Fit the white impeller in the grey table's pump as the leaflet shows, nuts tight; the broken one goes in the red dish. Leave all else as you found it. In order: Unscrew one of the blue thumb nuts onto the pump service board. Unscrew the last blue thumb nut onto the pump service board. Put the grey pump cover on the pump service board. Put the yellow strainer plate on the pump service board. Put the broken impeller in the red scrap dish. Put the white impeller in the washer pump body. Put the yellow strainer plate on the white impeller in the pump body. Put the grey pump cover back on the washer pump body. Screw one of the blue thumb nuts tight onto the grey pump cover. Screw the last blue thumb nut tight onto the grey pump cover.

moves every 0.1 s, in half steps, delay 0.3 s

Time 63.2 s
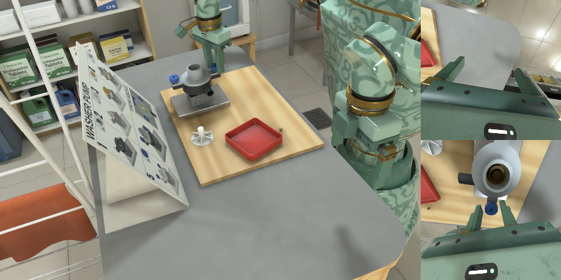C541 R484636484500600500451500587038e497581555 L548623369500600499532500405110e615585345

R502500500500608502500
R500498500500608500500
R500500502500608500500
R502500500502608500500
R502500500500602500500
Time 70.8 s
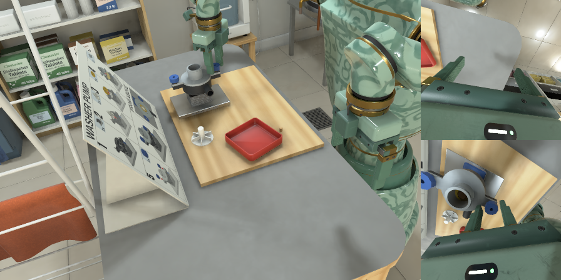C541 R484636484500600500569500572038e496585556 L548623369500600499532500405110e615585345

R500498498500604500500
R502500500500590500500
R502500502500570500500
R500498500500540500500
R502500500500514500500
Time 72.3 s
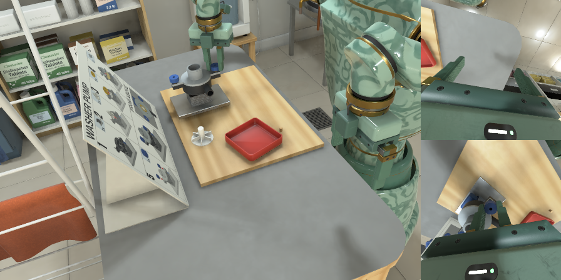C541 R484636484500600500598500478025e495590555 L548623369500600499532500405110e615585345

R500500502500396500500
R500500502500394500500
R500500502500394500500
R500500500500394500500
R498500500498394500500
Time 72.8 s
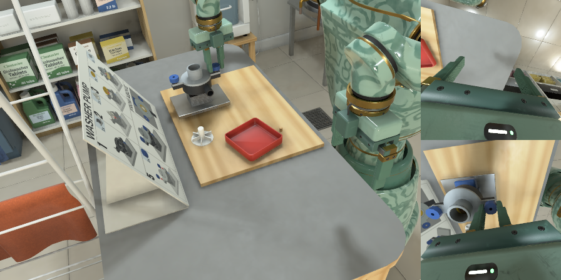C541 R484635484500600500579500561025e496586555 L548623369500600499532500405110e615585345

R498500500498394500500
R498500500498394500500
R498500500498394500500
R498500500498394500500
R498500498498394500500
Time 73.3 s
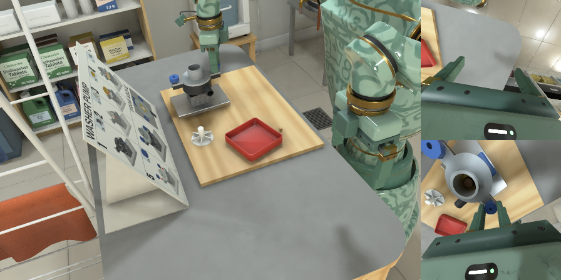C541 R484635484500600501493499600025e497582555 L548623369500600499531499405110e615585345

R498500498498394500500
R498500498498394498500
R500500498498394498500
R500500498498394498500
R500500498498394498500
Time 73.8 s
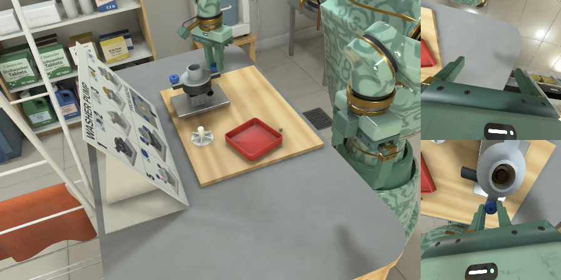C541 R484635485500600501413499549025e498578555 L548623370500600499531499405110e614585345

R500500498498394498500
R500500498498394498500
R502500498498394498500
R502500498498394498500
R502500498500394498500
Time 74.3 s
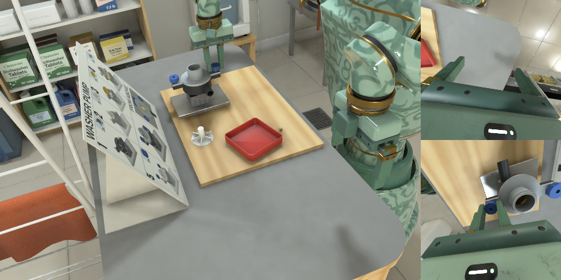C541 R484635485499600500411499454025e499576555 L548623370500600499532499405110e615585345

R502500498500392498500
R502500498500392498500
R502500498500394498500
R502500498500398498500
R502500500500410500500
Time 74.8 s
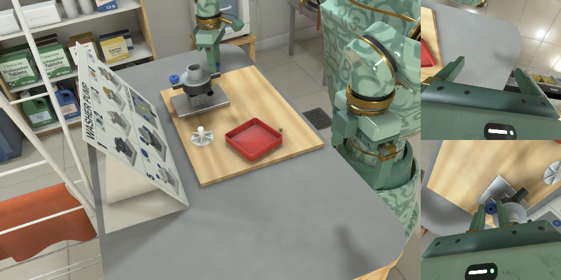C541 R484635484500600500490500400025e499574555 L548623370500600499532499405110e615585345

R502500500500428500500
R502500500500458498500
hold
hold
hold
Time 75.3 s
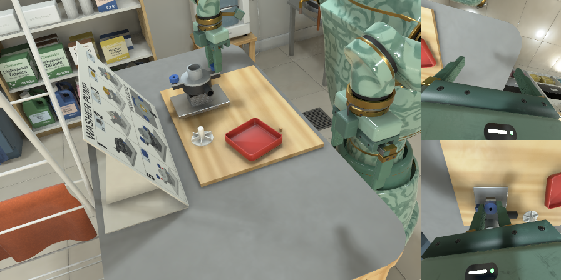C541 R484635484500600500558500419025e500572554 L548623369500600499532499405110e615585345

R502500500500500500513
hold
hold
hold
R500498500500518500500
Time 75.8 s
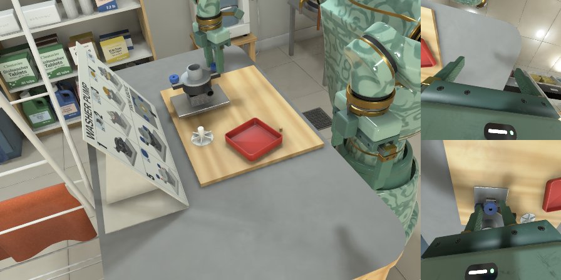C541 R484635484500600500559501419038e500572554 L548623369500600499532500405110e615585345

R502498500500546500500
R502500500500574500500e500500500
R500500502500594500500
R500498502500604500500
R502498500500608500500
R502500500500608500500
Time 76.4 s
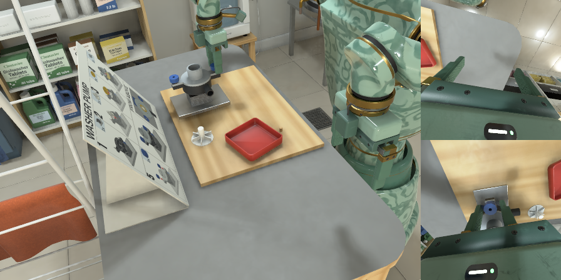C541 R484635484500600500522500403038e500573554 L548623369500600499532499405110e615585345

R500500500500608500500
R500500500500608500500
R500498500500608502500
R502498500500608502500
R502500502502608500500
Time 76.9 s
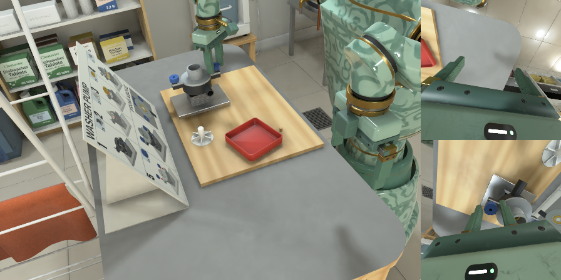C541 R484635484500600500430500429038e499575555 L548623369500600499532499405110e615585345

R502500502500608500500
R500498500500608500500
R500498500500608500500
R502500500500608500500
R502500500502608500500
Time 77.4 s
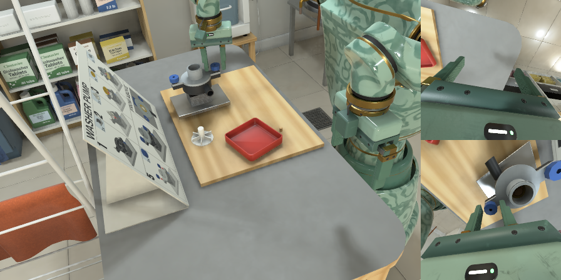C541 R484635484500600500402500521038e498578555 L548623369500600499532500405110e615585345

R500500500502608500500e498504498
R502500500500608500500
R502498500500608500500
R500498502502608500500
R500500502502608500500
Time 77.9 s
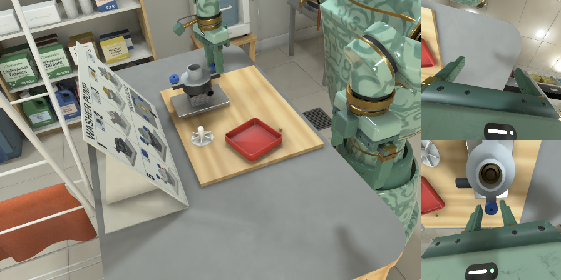C541 R484635484500600500466500594038e497581555 L548623369500600499532500405110e615585345

R502500500500608500500
R502498500500608500500
R500500500502600500500
R500500500502586500500
R502500500500560500500
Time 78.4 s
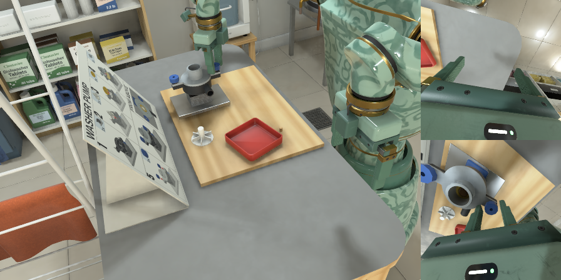C541 R484635484500600500562500579038e496584556 L548623369500600499532500405110e615585345

R502498502500528500500
hold
hold
R502500500500500500462
hold
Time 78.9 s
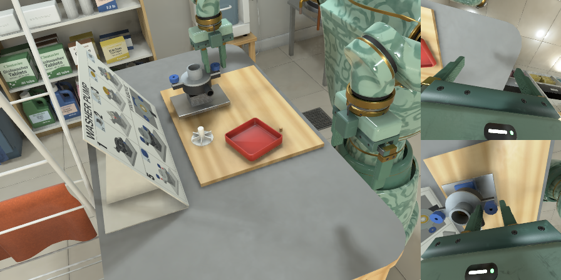C541 R484635484500600500594500534038e496586555 L548623369500600499532499405110e615585345

R500500500
hold
R500500500500482500500
R500500500500454500500
R500500500500426500500
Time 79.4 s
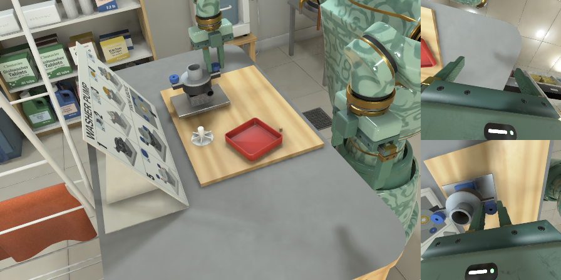C541 R484635484500600500594500534026e496586555 L548623369500600499532499405110e615585345

R500500500498406500500
R500500500498396500500
R500500500498392500500
R500500500498392500500
R500500500498392500500
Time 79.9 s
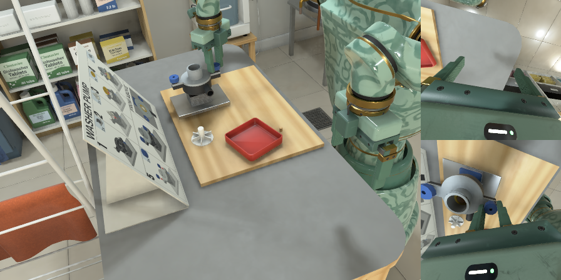C541 R484635484500600500550500587026e496583555 L548623369500600499532499405110e615585345

R500500500498392500500
R500500500498392500500
R500500500498392500500
R500500498498392500500
R500500498498392500500
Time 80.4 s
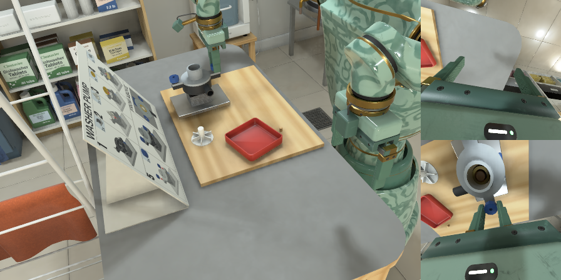C541 R484635484500600501454500589026e497580555 L548623369500600499532499405110e615585345

R500500498498392500500
R500500498498392498500
R500500498498392498500
R500500498498392498500
R500500498498392498500
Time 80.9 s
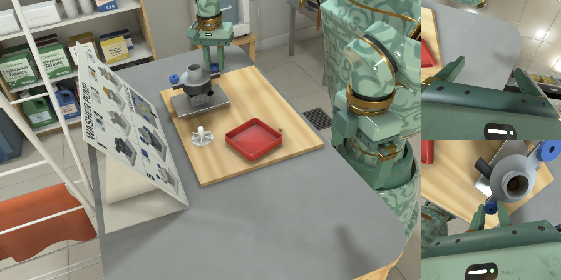C541 R484635484499600501400499508026e498577555 L548623370500600499531499405110e614585345

R500500498498392498500
R500500500498392498500
R502500500500392498500
R502500500500392500500
R502500498500392500500
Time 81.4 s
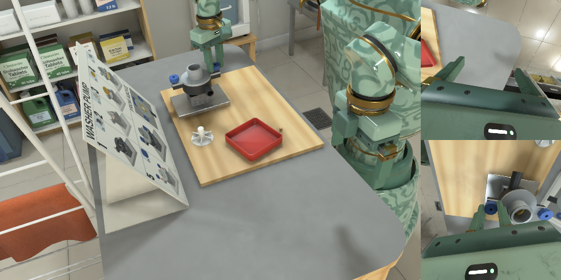C541 R484635484500600500440500420026e499575555 L548623369500600499532499405110e615585345

R500500498500392500500
R500500500500398500500
R500500500500412500500
R500500500500438500500
R500500500500472500500
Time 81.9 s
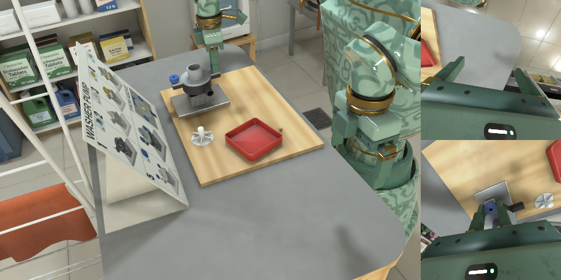C541 R484635484500600500534500406026e500573555 L548623370500600499532499405110e615585345

hold
hold
R500500500500500500512
hold
hold
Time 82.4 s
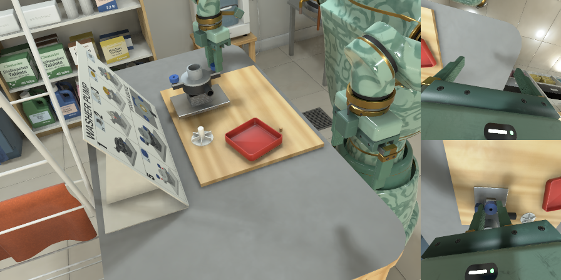C541 R484635484500600500558500419026e500572555 L548623369500600499532499405110e615585345

R502498500
R502498500500506500500
R502498500500530500500
R502500500500560500500
R500500500500586500500e500500500
R500500502500602500500
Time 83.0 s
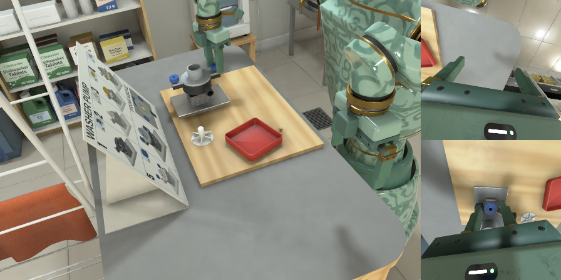C541 R484635484500600500555500416038e500572555 L548623369500600499532500405110e615585345

R502498502500608500500
R502498500500610500500
R500500500500610500500
R500500500500610500500
R502500500500608500500
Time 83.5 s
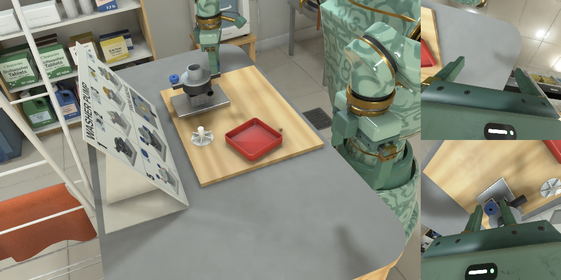C541 R484635484500600500472500404038e499574555 L548623369500600499532499405110e615585345

R502500500500608500500
R502498500502610500500
R500498502502610500500
R500500500500608502500
R502500500500608500500
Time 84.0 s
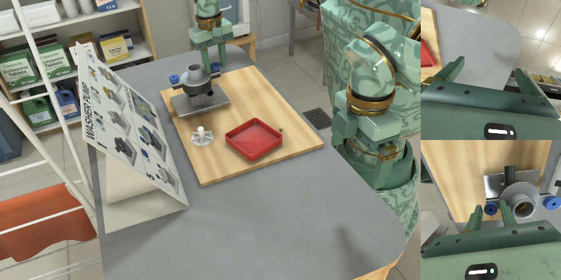C541 R484635484500600500403500474038e498576555 L548623369500600499532499405110e615585345

R502498500500610500500
R500498500500610500500
R500500502502608500500
R500500502502608500500
R502500500502610500500
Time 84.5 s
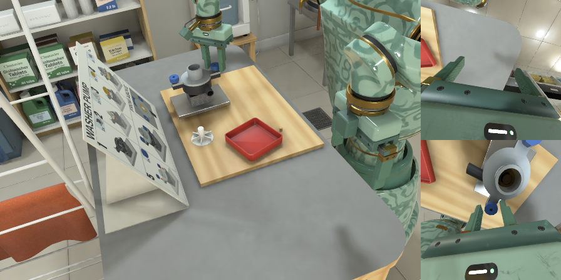C541 R484635484500600500427500569038e498579556 L548623369500600499532500405110e615585345

R502498500500610502500
R502500500500608500500e498506498
R500500500500608500500
R500498500502610500500
R502498502502608500500
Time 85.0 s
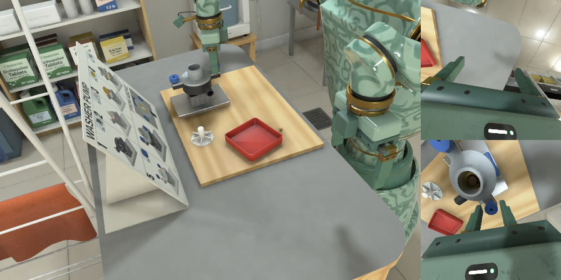C541 R484635484500600500520500598038e497582556 L548623369500600499532500405110e615585345

R502500500500594500500
R502500500500576500500
R500500500500544500500
R500500500500516500500
hold
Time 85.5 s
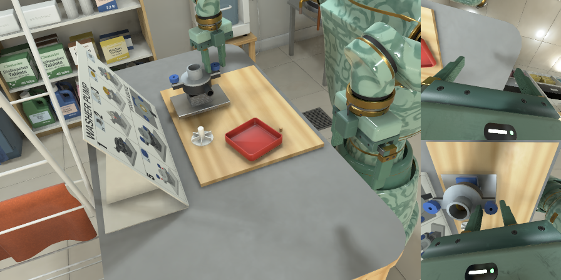C541 R484635484500600500591500541038e496586556 L548623369500600499532500405110e615585345

R502498502500500500462
hold
R500498500
hold
R500498500500494500500
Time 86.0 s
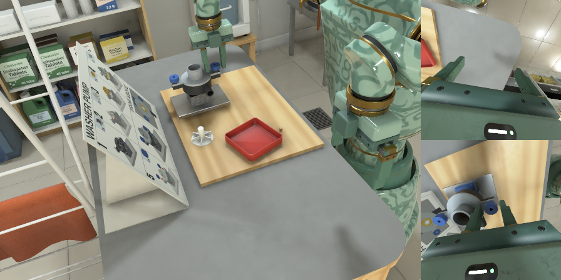C541 R484635484500600500596500529027e496586556 L548623369500600499532500405110e615585345

R500498500500468500500
R500498500500438500500
R500498500500416500500
R500498500500402500500
R500496500498396500500
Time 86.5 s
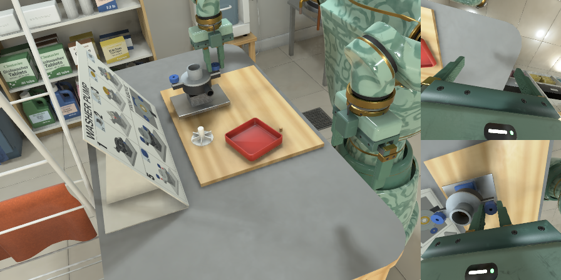C541 R484635484500600500590500544026e496585555 L548623369500600499532499405110e615585345

R500496500498394500500
R500496500498396500500
R500496500498396500500
R500496500498394500500
R500496500498394500500
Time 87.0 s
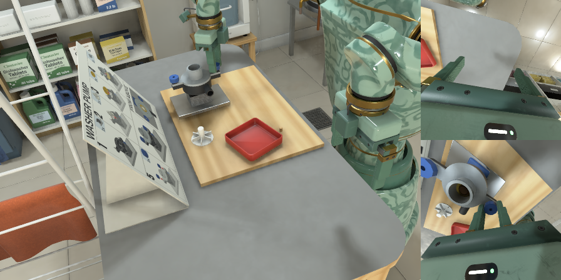C541 R484635484500600500519500598026e497581555 L548623369500600499532499405110e615585345

R500496500498396500500
R500496500498396500500
R500494498498394500500
R500494498498394498500
R500494498498396498500
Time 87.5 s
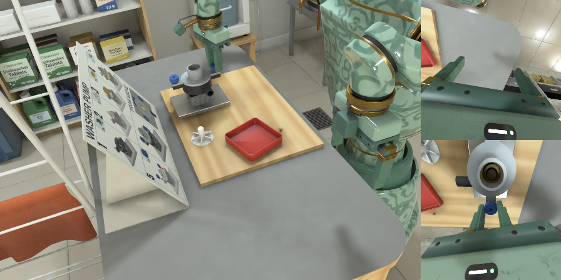C541 R484635484500600501430499571026e498578555 L548623369500600499532499405110e615585345

R500494500498396500500
R500494500498394500500
R500494498498394498500
R500494498498396500500
R500494498500396500500
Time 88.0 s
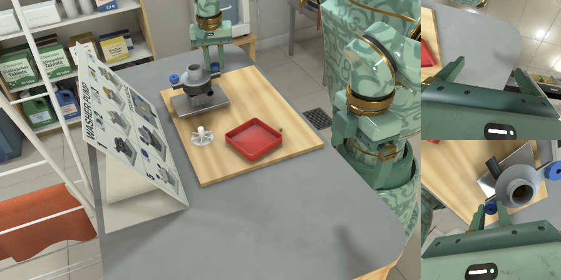C541 R484635484500600500402500481026e499576555 L548623369500600499532499405110e615585345

R500492500500394500500
R502492500498396500500
R502496500500408500500
R502500500500424500500
R500500500500456500500
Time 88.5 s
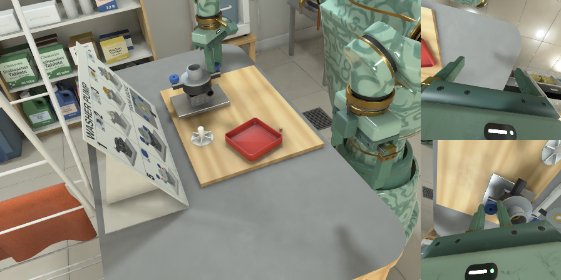C541 R484634484500600500461500408026e500573555 L548623369500600499532499405110e615585345

R500500500500484500500
hold
hold
R502488500
R504474502500504500500
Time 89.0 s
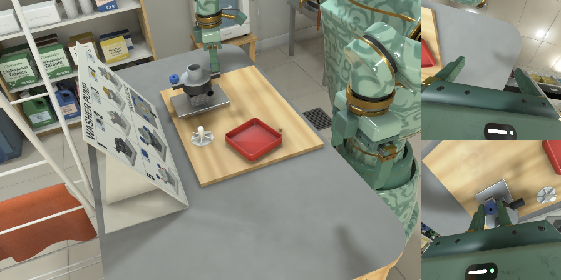C541 R484634484500600500506500400026e500573555 L548623369500600499532499405110e615585345

R510454502500522500500
R520444505500544500500
R542454510500558500500
R563472516500566500500e515484523
R581492519500570498500e513492527
